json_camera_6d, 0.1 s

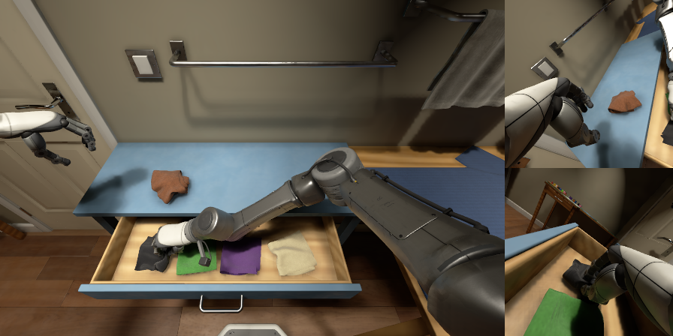R -266 266 668, -31 64 70, -95 -22 -22, 1, tips 17 44 133, 25 61 135, 7 61 135, -11 57 131. L -445 -38 537, 10 57 81, -63 67 -39, 47, tips 13 -19 134, 25 -82 135, 7 -82 135, -11 -83 131. Base. Head 0 47. Camera 1412, 0 -68 -73
{"right": {"position": [-0.266, 0.266, 0.668], "rotation": [-0.016, 0.734, -0.679, -0.950, -0.223, -0.218], "gripper": 0.001, "thumb": [0.017, 0.044, 0.133], "index": [0.025, 0.061, 0.135], "middle": [0.007, 0.061, 0.135], "ring": [-0.011, 0.057, 0.131]}, "left": {"position": [-0.445, -0.038, 0.537], "rotation": [0.769, 0.471, -0.432, -0.630, 0.670, -0.392], "gripper": 0.047, "thumb": [0.013, -0.019, 0.134], "index": [0.025, -0.082, 0.135], "middle": [0.007, -0.082, 0.135], "ring": [-0.011, -0.083, 0.131]}, "base": [0.000, 0.000, 0.000], "head": [-0.001, 0.820]}

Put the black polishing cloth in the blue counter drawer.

{"right": {"position": [-0.265, 0.268, 0.666], "rotation": [-0.003, 0.733, -0.680, -0.949, -0.216, -0.229], "gripper": 0.000, "thumb": [0.018, 0.049, 0.132], "index": [0.024, 0.056, 0.133], "middle": [0.006, 0.059, 0.134], "ring": [-0.011, 0.057, 0.131]}, "left": {"position": [-0.445, -0.038, 0.537], "rotation": [0.769, 0.471, -0.432, -0.630, 0.670, -0.392], "gripper": 0.046, "thumb": [0.013, -0.020, 0.134], "index": [0.025, -0.082, 0.135], "middle": [0.007, -0.082, 0.135], "ring": [-0.011, -0.083, 0.131]}, "base": [0.000, 0.000, 0.000], "head": [-0.003, 0.821]}
